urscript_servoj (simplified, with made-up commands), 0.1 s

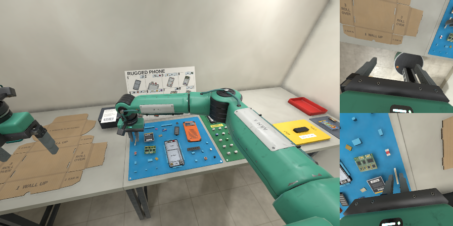R joints 87 6 -96 77 -91 82 -101, 609 71 31, 0 0 -100, 14 99 0, 17. L joints 104 69 -83 126 -74 104 -121, 432 324 236, 0 0 -100, 0 -100 0, 110. Torso joints 605. Base. Camera 140 -14 555, 77 -15 -62, -19 -98 0
right: servoj([1.5178, 0.1077, -1.6827, 1.3470, -1.5951, 1.4391, -1.7555])
right: rq_move(216)
left: servoj([1.8191, 1.2109, -1.4420, 2.1918, -1.2852, 1.8092, -2.1205])
left: rq_move(0)
set_torso([0.605])
set_base([0.000, 0.000, 0.0000])

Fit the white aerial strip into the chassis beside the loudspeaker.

right: servoj([1.5179, 0.1081, -1.6826, 1.3476, -1.5951, 1.4391, -1.7544])
set_base([0.000, 0.000, -0.0003])
